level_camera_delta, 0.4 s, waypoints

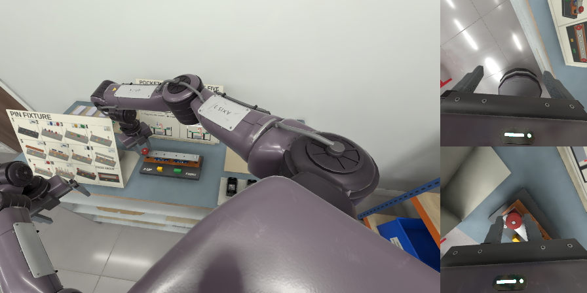R -328 588 441, 0 100 0, 68 0 74, 38. L -513 575 192, 0 100 0, 65 0 76, 110. Base. Head -49 52. Camera 681, 0 79 62, 100 0 0

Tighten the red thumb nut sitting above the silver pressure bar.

R501499499501467500500 L500500500500500500500 B500500500
